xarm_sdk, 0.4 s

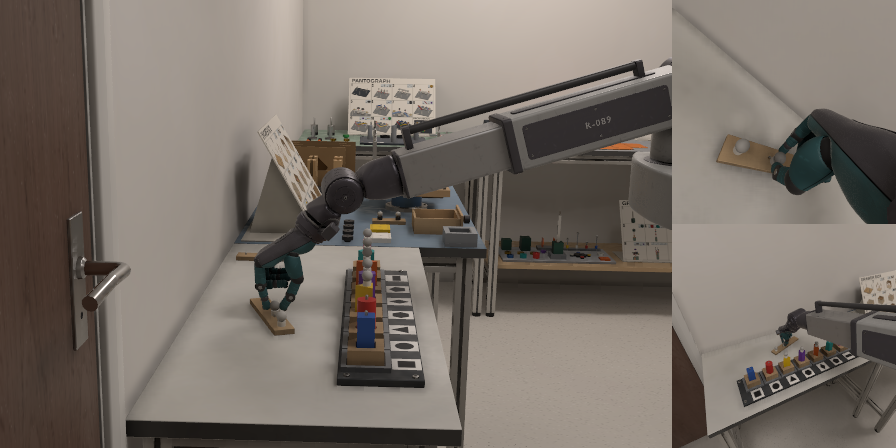R 775 90 32, 1 0 -100, 100 0 1, 0, tips 15 35 121, 16 64 122, 6 35 84, -8 31 75, -17 32 67. Base. Camera 626 1568 504, 3 -98 -22, -100 -3 2
arm.set_servo_cartesian([775.3, 90.0, 32.0, 179.7, 0.3, 89.7])
arm.set_gripper_position(0)
arm.move_thumb(15.2, 35.0, 121.2)
arm.move_index(15.9, 64.1, 122.2)
arm.move_middle(6.2, 34.8, 83.6)
arm.move_ring(-8.4, 30.8, 75.5)
arm.move_little(-17.5, 31.6, 66.9)
base.move(0.0, 0.0, 0.0)

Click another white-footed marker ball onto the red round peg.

arm.set_servo_cartesian([775.8, 90.3, 37.5, 179.7, 0.3, 89.7])
arm.move_thumb(15.8, 41.0, 119.2)
arm.move_index(16.7, 58.2, 121.2)
arm.move_middle(6.8, 32.7, 77.3)
arm.move_ring(-8.3, 29.2, 69.7)
arm.move_little(-15.5, 29.9, 60.4)
base.move(-0.1, 0.0, 0.0)
